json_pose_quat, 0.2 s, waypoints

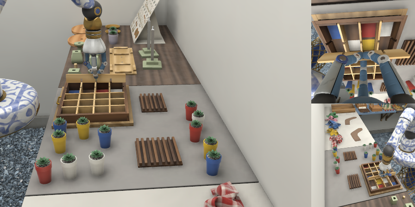R 421 256 106, 1 -5 -100, 83 -55 3, 1, tips 0 -6 145, 6 2 145, -10 7 146. Base. Camera 474 -1111 639, 12 89 -44, 99 -13 2
{"arm": {"position": [0.421, 0.256, 0.106], "rotation": [0.025, 0.880, 0.474, -0.009], "gripper": 0.001, "thumb": [0.000, -0.006, 0.145], "index": [0.006, 0.002, 0.145], "middle": [-0.010, 0.007, 0.146]}, "base": [0.000, 0.000, 0.000]}

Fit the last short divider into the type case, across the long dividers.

{"arm": {"position": [0.416, 0.275, 0.092], "rotation": [0.023, 0.891, 0.453, -0.007], "gripper": 0.023, "thumb": [0.000, 0.015, 0.130], "index": [-0.020, -0.011, 0.122], "middle": [0.019, -0.011, 0.122]}}
